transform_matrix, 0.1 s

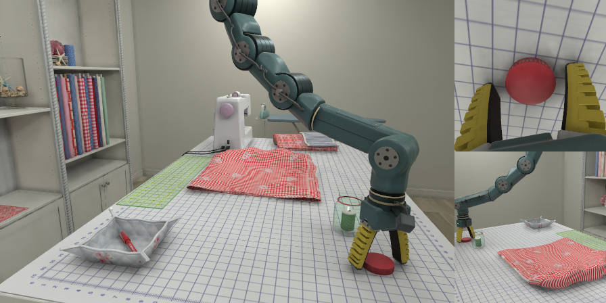R 374 -299 10, 0 0 -100, -91 -41 0, 80. Base. Camera 192 -935 392, -21 95 -24, 98 22 0
matrix: 0.405 -0.914 0.000 0.374 -0.914 -0.405 -0.002 -0.299 0.002 0.001 -1.000 0.010; gripper: 0.080
base: 0.000 0.000 0.000

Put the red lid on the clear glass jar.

matrix: 0.397 -0.918 0.000 0.374 -0.918 -0.397 -0.002 -0.299 0.002 0.001 -1.000 0.010; gripper: 0.040
